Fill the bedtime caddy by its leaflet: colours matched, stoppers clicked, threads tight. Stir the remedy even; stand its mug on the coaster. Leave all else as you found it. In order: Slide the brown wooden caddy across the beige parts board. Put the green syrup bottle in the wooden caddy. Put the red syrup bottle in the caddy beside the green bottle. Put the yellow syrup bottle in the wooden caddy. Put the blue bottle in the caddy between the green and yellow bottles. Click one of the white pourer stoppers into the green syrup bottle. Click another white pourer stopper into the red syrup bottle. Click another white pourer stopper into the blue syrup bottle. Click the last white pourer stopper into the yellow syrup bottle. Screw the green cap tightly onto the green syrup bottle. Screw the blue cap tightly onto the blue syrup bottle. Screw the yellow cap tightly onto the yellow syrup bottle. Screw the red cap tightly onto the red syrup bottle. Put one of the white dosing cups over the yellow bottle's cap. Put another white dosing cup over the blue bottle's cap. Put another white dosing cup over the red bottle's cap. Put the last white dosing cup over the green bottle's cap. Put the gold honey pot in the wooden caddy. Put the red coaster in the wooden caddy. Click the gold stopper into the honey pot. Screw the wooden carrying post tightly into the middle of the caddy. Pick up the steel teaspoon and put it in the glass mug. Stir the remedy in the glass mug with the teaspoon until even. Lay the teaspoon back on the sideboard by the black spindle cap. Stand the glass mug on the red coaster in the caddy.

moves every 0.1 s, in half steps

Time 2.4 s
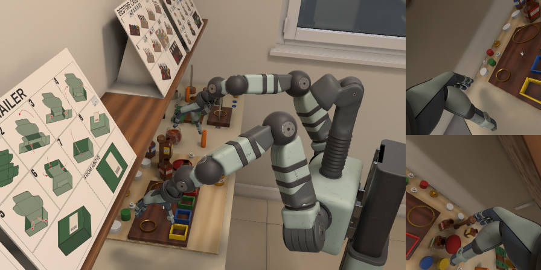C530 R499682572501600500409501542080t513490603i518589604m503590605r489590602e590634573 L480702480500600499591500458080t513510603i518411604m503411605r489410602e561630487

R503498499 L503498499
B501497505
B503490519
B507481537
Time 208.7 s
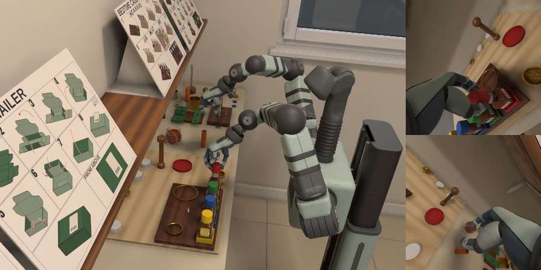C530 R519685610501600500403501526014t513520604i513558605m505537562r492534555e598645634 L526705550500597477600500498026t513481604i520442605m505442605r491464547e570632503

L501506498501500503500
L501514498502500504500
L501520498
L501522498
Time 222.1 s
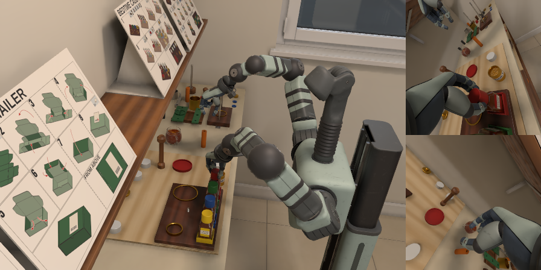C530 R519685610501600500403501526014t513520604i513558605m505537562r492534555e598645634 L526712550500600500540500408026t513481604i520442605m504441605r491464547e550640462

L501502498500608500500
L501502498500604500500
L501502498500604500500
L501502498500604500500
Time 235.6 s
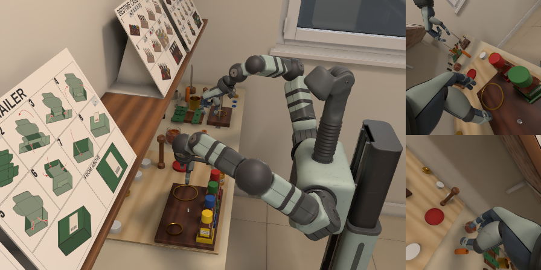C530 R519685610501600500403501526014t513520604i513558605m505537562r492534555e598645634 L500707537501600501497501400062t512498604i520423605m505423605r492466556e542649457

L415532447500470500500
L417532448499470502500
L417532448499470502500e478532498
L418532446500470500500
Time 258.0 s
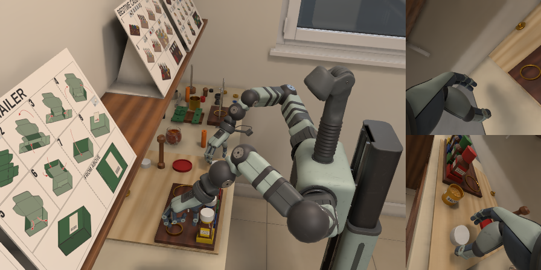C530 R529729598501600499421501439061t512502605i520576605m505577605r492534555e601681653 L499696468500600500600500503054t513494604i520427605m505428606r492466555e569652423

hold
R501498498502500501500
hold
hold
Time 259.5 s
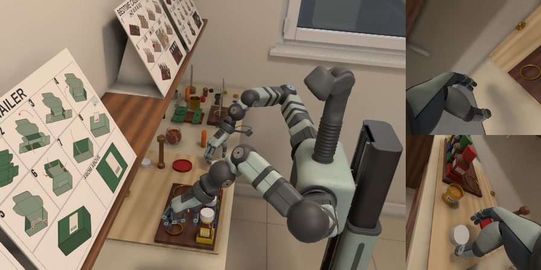C530 R529730598501600500421501439061t512502605i520576605m505577605r492534555e601681653 L499696468500600500600500503054t513494604i520427605m505428606r492466555e569652423

R503524499t500505500i500494500m500495500
R503528499i500494500m500495500
R501522498t500505500i500494500m500495500
R501514498t500504500i500495500m500495500
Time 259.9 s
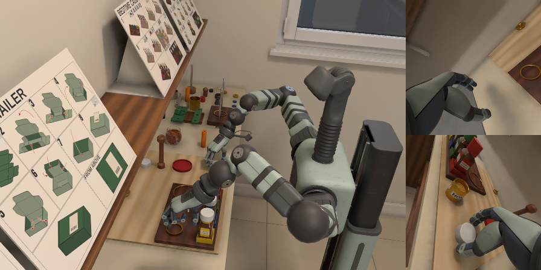C530 R529735597501600500421501439051t513507605i520570605m505571605r492534555e601683654 L499696468500600500600500503054t513494604i520427605m505428606r492466555e569652423

Rt500504500i500495500m500495500
Rt500504500i500495500m500495500
Rt500504500i500495500m500495500
Rt500504500i500495500m500495500
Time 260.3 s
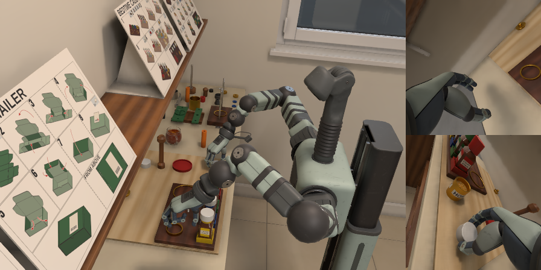C530 R529736597501600500421501439040t513512605i520564605m505565605r492534555e601683654 L499696468500600500600500503054t513494604i520427605m505428606r492466555e569652423

Rt500504500i500495500m500495500
Rt500499500i500501500m500495500
Rt500505500i500499500m500499500
Rt501512498i499496499m500497498r500500498
Rt501518497i499493499m500495498
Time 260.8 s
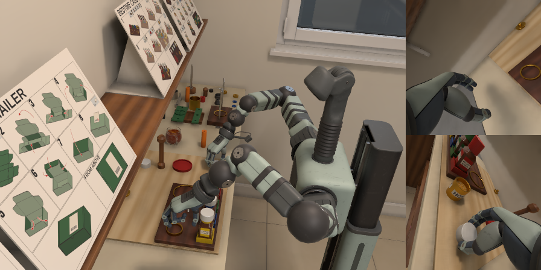C530 R529736597501600500421501439037t513513605i520562605m505563605r492534555e601683654 L499696468500600500600500503054t513494604i520427605m505428606r492466555e569652423

Rt501512498i499494499m500495498r500500498
R503498499t501512498i499492499m500493498r500500498
R503488495t501513498r500500498
R502476489r500500498
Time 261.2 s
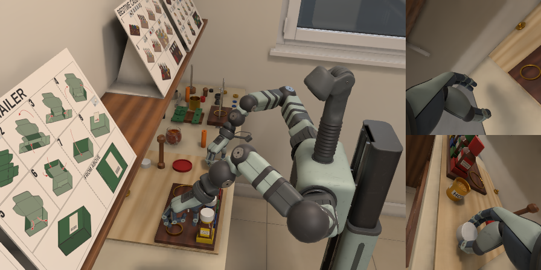C530 R529735597501600500421501439036t513514604i520562605m505562605r492534552e601683654 L499696468500600500600500503054t513494604i520427605m505428606r492466555e569652423

R498460476r500500498
R498448461t501514498r500500498
R496438444m500493498r500500498
R495432434t501515497i499492498r500501498
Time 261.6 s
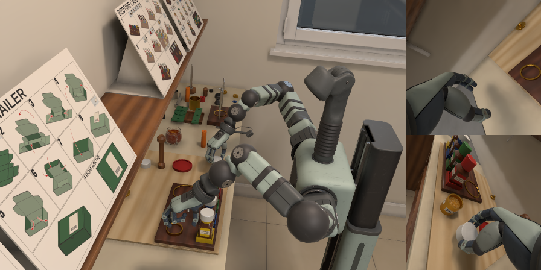C530 R528723587501600500421501439036t513513604i520562605m505562605r492534549e594671649 L499696468500600500600500503054t513494604i520427605m505428606r492466555e569652423

R495430427m500492498r500501498
R495430422t501516497e455438459
R496434421r500501499
R495440418
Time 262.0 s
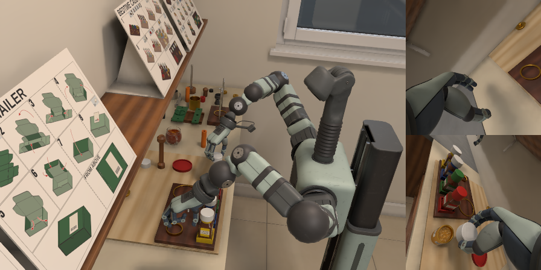C530 R527710573501600500421501439035t513513604i520562605m505562605r492535548e587661642 L499696468500600500600500503054t513494604i520427605m505428606r492466555e569652423

R495454415t501517497i499491498r500501499
R493470414
R495488422
R498504438t501518496
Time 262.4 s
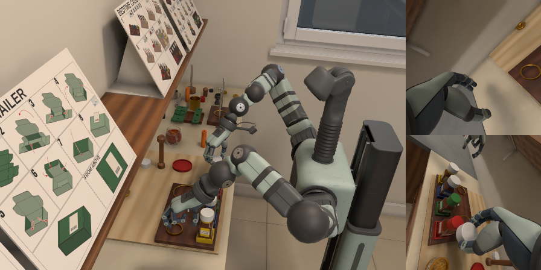C530 R525703555501600501421501439035t513513604i520561605m505562605r492536547e578650629 L499696468500600500600500503054t513494604i520427605m505428606r492466555e569652423

R499510460499498502500
R499508478e479502485
R501504491499500502500
hold
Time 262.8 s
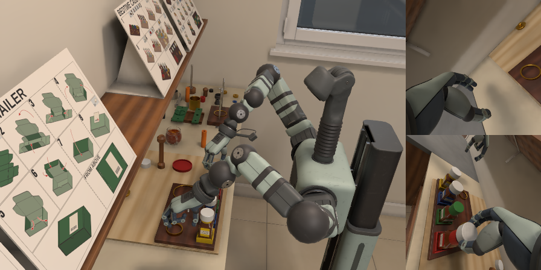C530 R525705549500600500421500439035t513514604i520562605m505562605r492536547e574648625 L499696468500600500600500503054t513494604i520427605m505428606r492466555e569652423

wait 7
R503500502
hold
hold
hold
R503506502499500497500
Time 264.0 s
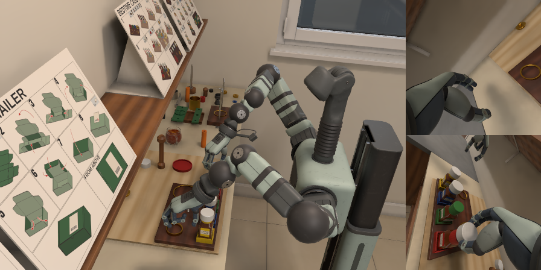C530 R525705549500600500421500439035t513514604i520562605m505562605r492536547e574649625 L499696468500600500600500503054t513494604i520427605m505428606r492466555e569652423

R504514505498500496500
R502522504
R503524502
R502522501
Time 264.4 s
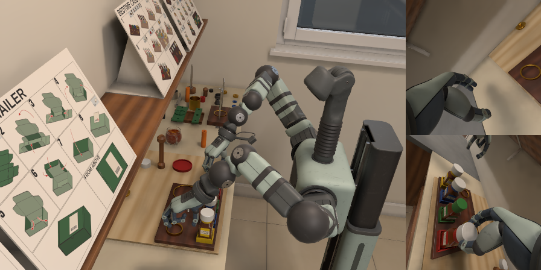C530 R525709549502600499421501439035t513514604i520562605m505562605r492536547e573650626 L499696468500600500600500503054t513494604i520427605m505428606r492466555e569652423

R502516501
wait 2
Rt500513498i499493499m500494499
Rt500504500i500498500m500498500
Rt500499500i500501500m500501500
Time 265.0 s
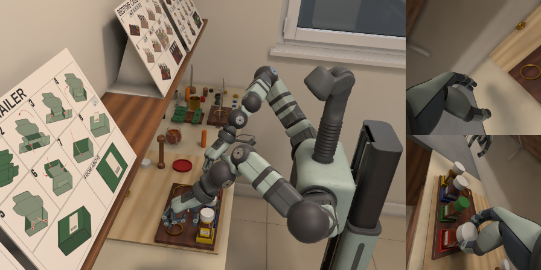C530 R525711549502600499421501439038t512512604i520563605m505563605r492536547e572651626 L499696468500600500600500503054t513494604i520427605m505428606r492466555e569652423

R503500502
Ri500501500m500501500
R502498501t500499500i500501500m500501500
Rt500497500i500503500m500503500
Rt500493500i500508500m500507500r500499502
Ri500508500m500508500r500499504
Rt500497500r500499504
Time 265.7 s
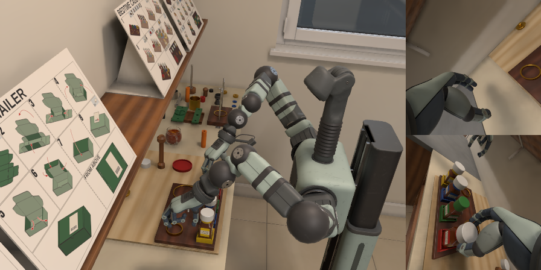C530 R525711549502600499421501439051t512506604i520570605m505570605r492535549e572651626 L499696468500600500600500503054t513494604i520427605m505428606r492466555e569652423

Rr500499505
R502498501r500499504
R501488505t500496500i500504500m500504500r500499504
R496476511500498500500
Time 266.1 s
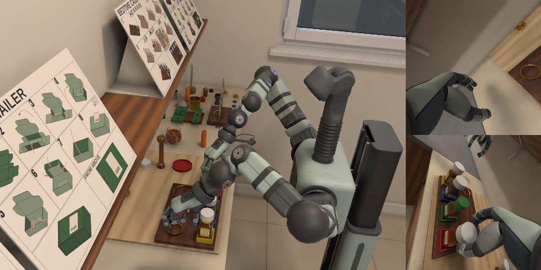C530 R525710550502600499421501439057t512504604i520574605m505575605r492534555e573651627 L499696468500600500600500503054t513494604i520427605m505428606r492466555e569652423

R481472524500496500500
R466476533500494500500
R448492536500494500500
R433508534500492500500
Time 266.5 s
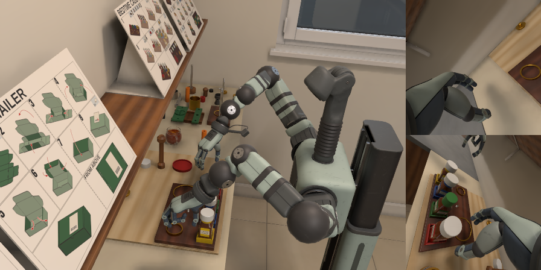C530 R518706556502600499423501436061t512502604i520576605m505576605r492534555e574652628 L499696468499600500600501503054t513494604i520427605m505428606r492466555e569652423

R417520534502490501500e464528495
R407528535502490501500
R404532536499492502500
R405532534499492502500
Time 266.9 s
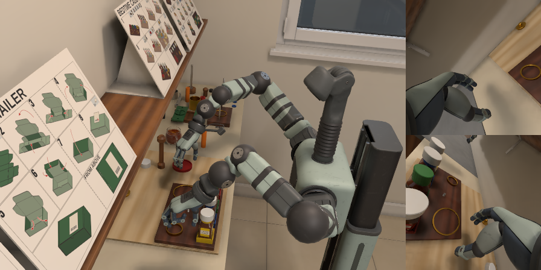C530 R498712563502600500428501430061t512502604i520576605m505576605r492534555e565658626 L499696468500600500600500503054t513494604i520427605m505428606r492466555e569652423

R402532535501490503500
R402528535501490503500
R406522537502492501500
R406516540502492501500
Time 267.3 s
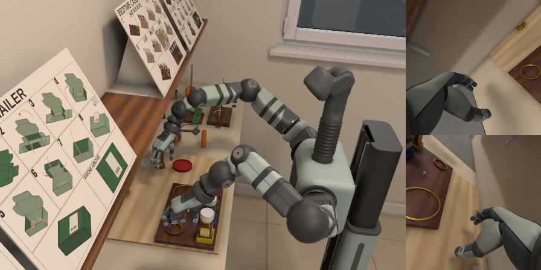C530 R476718571502600500434502425061t512502604i520576605m505576605r492534555e554662616 L499696468500600500600501503054t513494604i520427605m505428606r492466555e569652423

R416510543499494502500
R427504547499494502500
R441504556501494503500e456550434
R458512563501496503500e463566452
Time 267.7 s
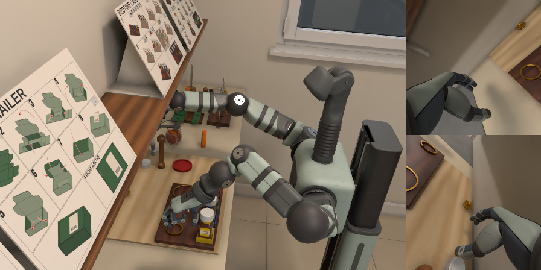C530 R460721581502600500438501422061t512502604i520576605m505576605r492534555e544671600 L499696468500600500600500503054t513494604i520427605m505428606r492466555e569652423

R479524567501496503500
R501536561
R512536549
R514526532
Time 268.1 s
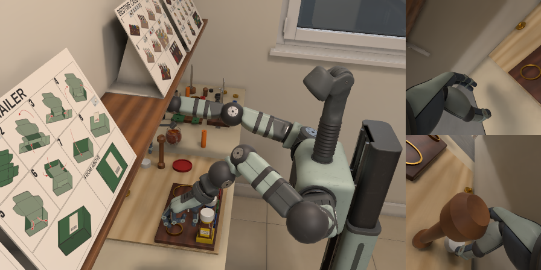C530 R457728593501600500440501420061t512502604i520576605m505576605r492534555e541679602 L499696468500600500600500503054t513494604i520427605m505428606r492466555e569652423

R511514516500500500500
R509506505
hold
hold
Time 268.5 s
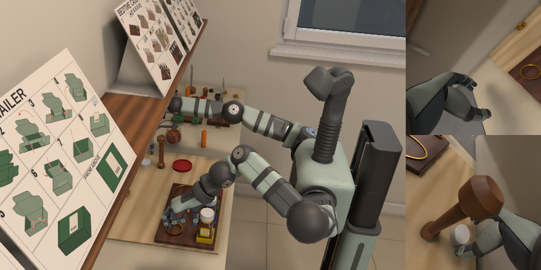C530 R458730595501600500440501420061t512502604i520576605m505576605r492534555e542679604 L499696468500600500600500503054t513494604i520427605m505428606r492466555e569652423

hold
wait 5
R504506500
R504514498t500503500i500498500m500498500
R503524499t500506500i500495500m500495500
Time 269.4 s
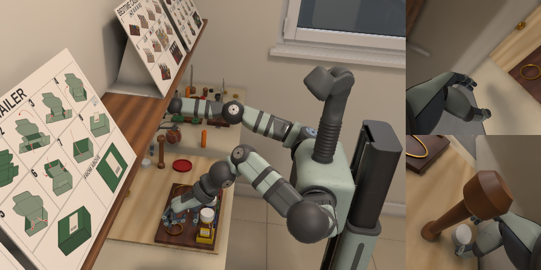C530 R458732595501600500440501420059t512503604i520575605m505575605r492534555e542680604 L499696468500600500600500503054t513494604i520427605m505428606r492466555e569652423

R503528499i500495500m500495500
R504524500t500506500i500495500m500495500
R504514500t500505500i500495500m500495500
R504506500t500505500i500495500m500495500
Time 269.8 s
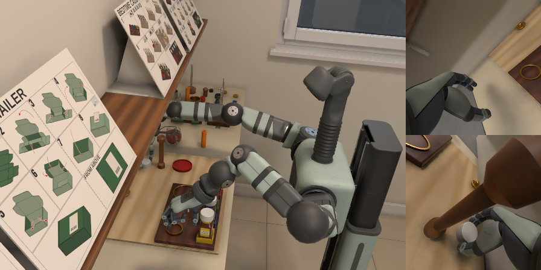C530 R458737595501600500440501420044t512511604i520567605m505568605r492534555e542682605 L499696468500600500600500503054t513494604i520427605m505428606r492466555e569652423

Rt500504500i500495500m500495500
Rt500504500i500495500m500495500
Rt500504500i500495500m500495500
Rt500499500i500495500m500495500
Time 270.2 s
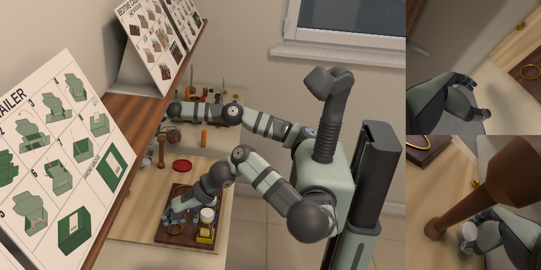C530 R458737595501600500440501420038t512513604i520563605m505564605r492534555e542682605 L499696468500600500600500503054t513494604i520427605m505428606r492466555e569652423

Rt501504500i499499500m500499500
Rt501512498i499497499m500497498r500500498
Rt502519497i499494499m500495498
Ri499492499m500493498r500500497
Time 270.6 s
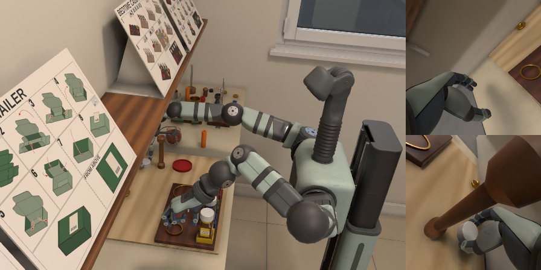C530 R458737595501600500440501420036t513515604i520563605m505564605r492534554e542682605 L499696468500600500600500503054t513494604i520427605m505428606r492466555e569652423

Rt501517497i499490498m500491498
R503496499r500500498
R500486496r500500498
R500474493r500500498
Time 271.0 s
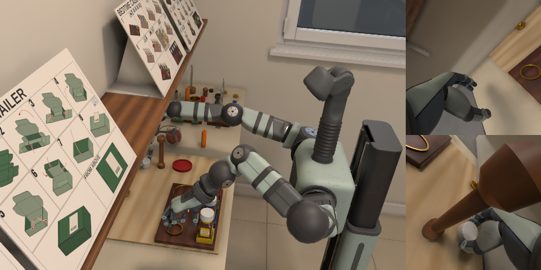C530 R458735595502600500440501420035t513515604i520562605m505563605r492534551e542682604 L499696468500600500600500503054t513494604i520427605m505428606r492466555e569652423

R494456487
R492440479t501518496r500500498e485512451
R502440462e492486463
R515448448
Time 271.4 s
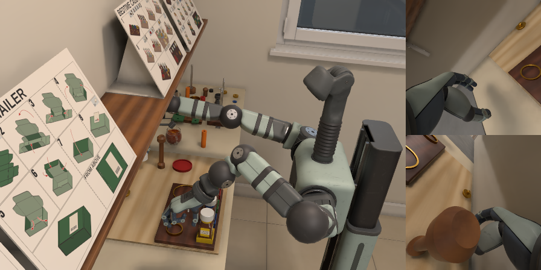C530 R456723588501600500440501420035t512515604i520562605m505563605r492534549e540680597 L499696468500600500600500503054t513494604i520427605m505428606r492466555e569652423

R536460440500502500500r500501498
R559472437
R574478435
R581482434501498498500
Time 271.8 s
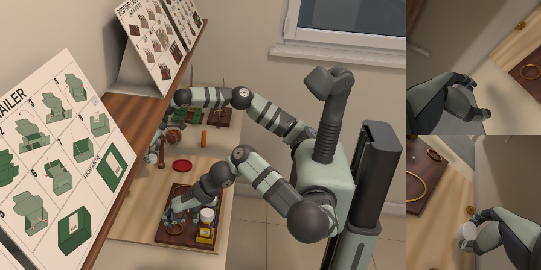C530 R469717574501600501439501421035t512515604i520562605m505563605r492535547e548665607 L499696468500600500600500503054t513494604i520427605m505428606r492466555e569652423

R584484434r500501500e534478548
R584480434e529486538
R582474437
R584472438499500497500
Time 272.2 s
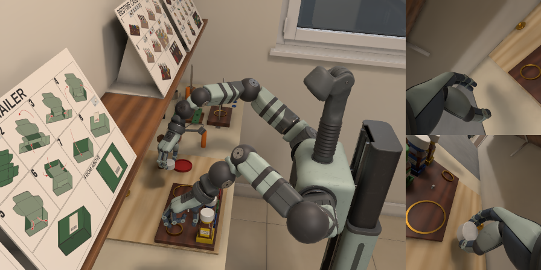C530 R486713560502600501439502421035t512515604i520562605m505563605r492536547e556661617 L499696468500600500600500503054t513494604i520427605m505428606r492466555e569652423

R584468438
R581466439
R579468438501498498500
R582470437
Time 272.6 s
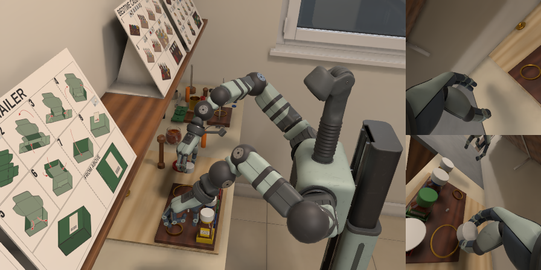C530 R503706547503600502439503420035t512515604i520562605m505563605r492536547e561655618 L499696468500600500600500503054t513494604i520427605m505428606r492466555e569652423

R582478437e506484490
R581488439
R569500448
R555506458
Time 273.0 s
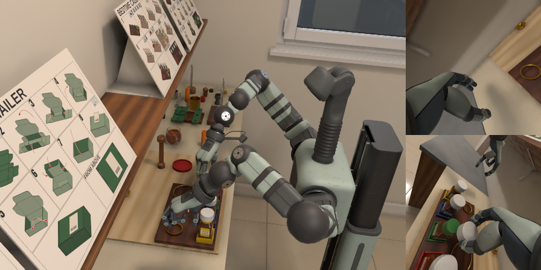C530 R519704534503600502440503420035t512515604i520562605m505563605r492536547e562651615 L499696468500600500600500503054t513494604i520427605m505428606r492466555e569652423

R539508470499500497500
R524506484
R511502493
hold
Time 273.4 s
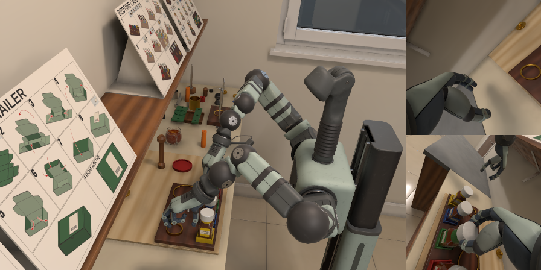C530 R523705531504600502440504420035t512515604i520562605m505563605r492536547e562650613 L499696468500600500600500503054t513494604i520427605m505428606r492466555e569652423

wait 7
R501498503
hold
hold
hold
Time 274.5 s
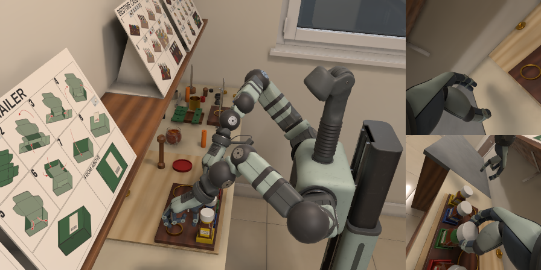C530 R523705531504600502440504420035t512515604i520562605m505563605r492536547e562650613 L499696468500600500600500503054t513494604i520427605m505428606r492466555e569652423

R502506504501500498500
R501514505502500497500
R501520505
R502522501
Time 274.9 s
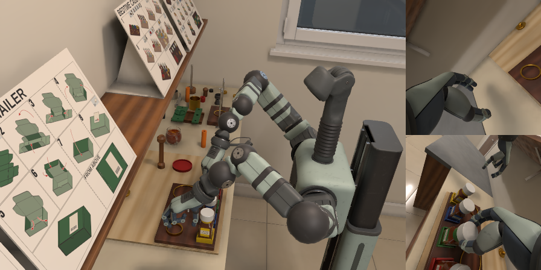C530 R523709532506600503440506420035t512515604i520562605m505563605r492536547e561651613 L499696468500600500600500503054t513494604i520427605m505428606r492466555e569652423

R502520501
R503514502
R503508502
hold
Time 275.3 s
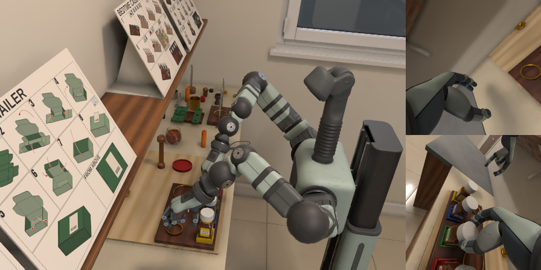C530 R523711531506600503440506421035t512515604i520562605m505563605r492536547e560652613 L499696468500600500600500503054t513494604i520427605m505428606r492466555e569652423

hold
Rt501513498i499493499m500494499
R502496501t500505500i500498500m500498500
Rt500499500i500501500m500501500
hold
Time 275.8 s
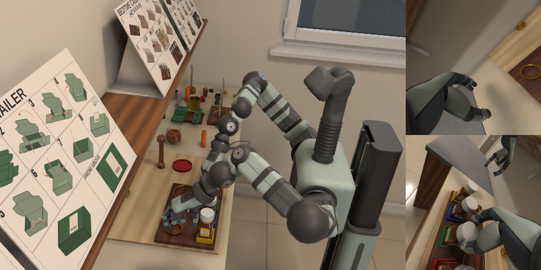C530 R523711531506600503440506420037t512513605i521563605m505564605r492536547e560652613 L499696468500600500600500503054t513494604i520427605m505428606r492466555e569652423

Ri500501500
Rt500499500i500501500m500501500
Rt500497500i500503500m500503500
Rt500493500i500507500m500507500r500499502
